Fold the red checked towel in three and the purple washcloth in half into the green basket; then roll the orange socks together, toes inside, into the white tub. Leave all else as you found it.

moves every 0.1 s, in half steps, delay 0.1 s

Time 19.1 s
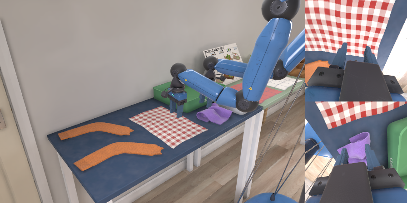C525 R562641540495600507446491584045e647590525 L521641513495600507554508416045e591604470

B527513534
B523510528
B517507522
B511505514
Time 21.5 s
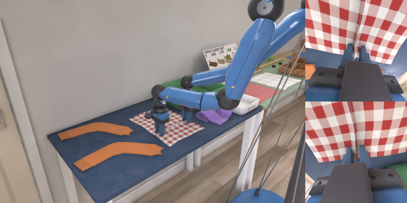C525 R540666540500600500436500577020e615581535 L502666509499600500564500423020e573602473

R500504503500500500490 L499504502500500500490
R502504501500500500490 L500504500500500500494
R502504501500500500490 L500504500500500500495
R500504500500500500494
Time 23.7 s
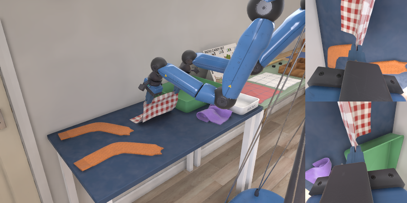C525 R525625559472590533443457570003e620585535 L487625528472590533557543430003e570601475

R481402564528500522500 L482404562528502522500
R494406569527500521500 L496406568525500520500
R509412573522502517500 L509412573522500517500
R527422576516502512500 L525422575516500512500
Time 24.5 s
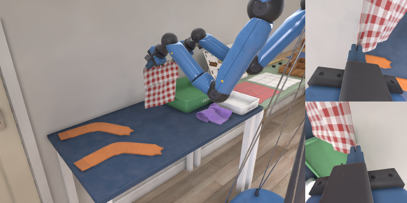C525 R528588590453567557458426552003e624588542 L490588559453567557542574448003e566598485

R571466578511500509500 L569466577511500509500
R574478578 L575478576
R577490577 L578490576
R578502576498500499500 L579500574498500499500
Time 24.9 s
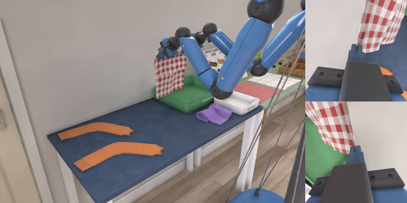C525 R543581607449560562462420546003e633593548 L505581576449560562538580453003e572598491

R579510571497500498500 L579508571497500498500
R577514567497500498500 L577514567497500498500
R570516560497500498500 L571518558497500498500
R557514544 L557516544
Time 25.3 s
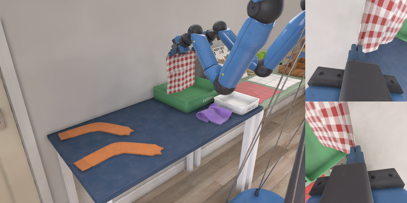C525 R561582623450562560460422548003e643596554 L523582592450562560539578452003e577596500

R541512532500502497500 L541510532500500497500
R533510526500502497500 L532510525
R527508524498500499500 L528510522498500499500
R516504515 L517506514
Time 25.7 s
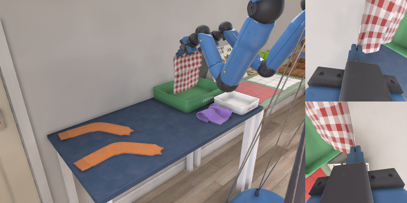C525 R571585632451564560459423549003e648597556 L533585600451563559541577451003e581595503

L506500505
hold
hold
hold
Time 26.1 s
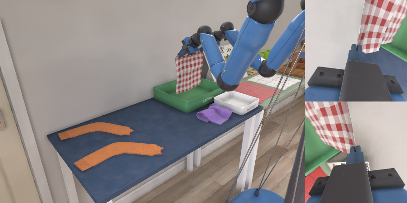C525 R573586634451564559459423549003e649597556 L535586602451564559541577451003e582594504

hold
hold
hold
hold
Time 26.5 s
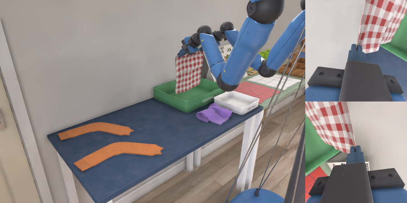C525 R573586634451564559459423549003e649597556 L535586602451564559541577451003e582594504

hold
R501498498 L500498497
Re496508505 Le498506506
Re491514508 L500498500e496514512
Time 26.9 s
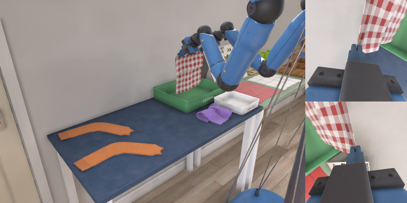C525 R573586634451564559459423549003e649597556 L535586602451564559541577451003e582594504

Re489518511 Le496516515
Re490514510 L500500500e496514512
R500500500
hold
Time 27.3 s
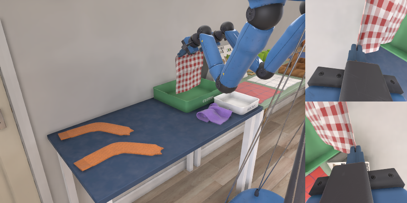C525 R573586634451564559459423549003e647601558 L535586602451564559541577451003e581598507

hold
hold
hold
hold
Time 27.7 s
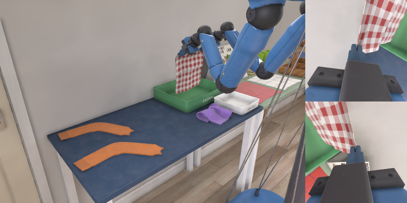C525 R573586633451564559459423549003e647601558 L535586602451564559541577451003e581598507

hold
R491540511 L491540511
R482578524 L480578522
R470586535 L470586535
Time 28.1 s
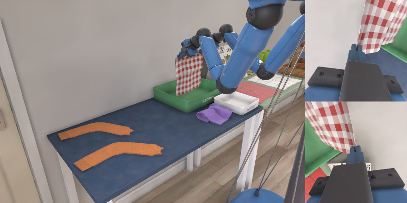C525 R572592635451564559459423549003e647601558 L534592604451564559541577451003e581598506

R462578546 L462578546
R457572555502500501500 L455572554
R455568558503500502500 L453568557502500501500
R452564559 L453566557503500502500
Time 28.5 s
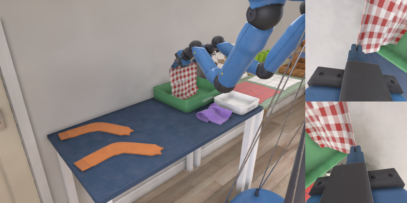C525 R563609646451564559459423549003e647600559 L525609614450564559541577451003e579597507

R453564557503500502500 L454564556505500504500
R454564556505500504500 L454564556
R455562554 L454562556503502502500
R462552546503500502500 L460554548
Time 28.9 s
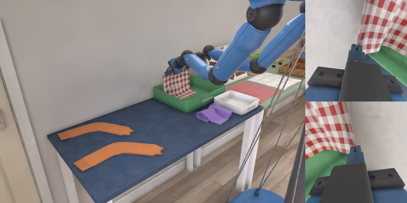C525 R552623658450562561460421547003e640595566 L514623627449562560539579452003e574591515

R469542539 L468544538502500501500
R473538535 L474536533
R491544511497500498500 L493544509498500496500
R520558478491500493500 L520558475492500491500
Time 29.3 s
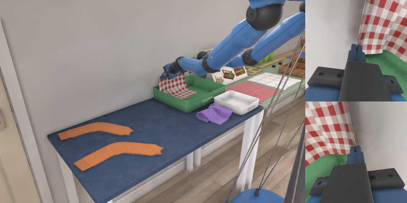C525 R545633667449561561461421547003e632586575 L508633635449561561539579453003e567579527

R540566452484500488500 L540566452484500488500
R546562444481500485500 L545562446481500485500
R546560444478500483500 L546560444479500481500
R546562444476500482500 L547562443478500480500
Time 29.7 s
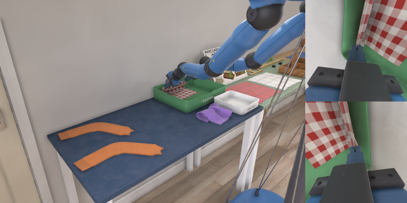C525 R554647657456573553454431556003e635590571 L516647625456573553546569444003e570583523

R541556451481500482500 L541556451479500484500
R534544460485500486500 L532544459484500488500
R525532468487500490500 L525532468487500490500
R520524475489500491528 L521524473489500491527
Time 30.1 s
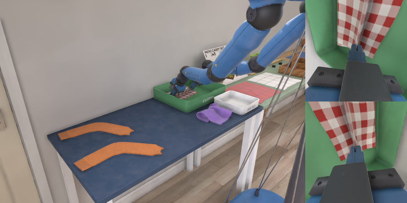C525 R562659647465584542447445564003e639594567 L524658615465584542553555436003e572588518

R515514481492500494500 L515514481494500495500
R509502489 L509502489497500498500
R505494494 L505494494
R504492495 L504492495
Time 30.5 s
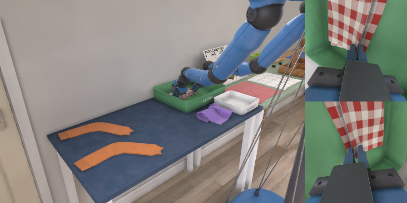C525 R565661643468586538445450567020e640595566 L527661611468587538555550433015e573590517

R504494495 L502494497
hold
hold
hold
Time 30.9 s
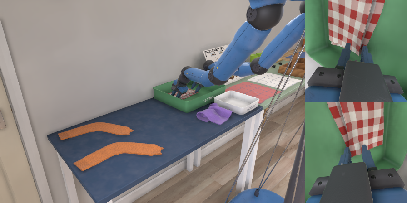C525 R565660642468586538445450566031e641596565 L527660611468587538555550433030e574590515

hold
R512458484497500498500 L514460485497500498500
R527418468494500495503 L527420468494500495503
R538404454491500493500 L538404454491500493500
R544410443489502489500 L546408444489500491504
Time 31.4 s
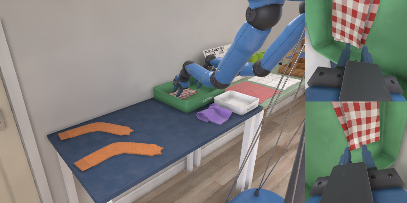C525 R569649638470588536444453568031e644598562 L531649607470589536556546432031e576594511

R548426436487506490500 L552426437491492488500
R548450428485514496500 L555450429494480485500
R545474426483528499500 L559474424498462483500
R542490424483540502503 L560490423504446482503
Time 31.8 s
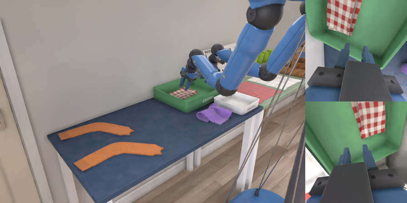C525 R580635624476593529448463577034e650602556 L543634592475593529567538437034e580600503

R543502419482544504500 L561502418506438482500
R544510415481546505500 L564510415508436481500
R542512414482548506500 L565512414508436481500
R542512414482548506503 L566512415508436481500
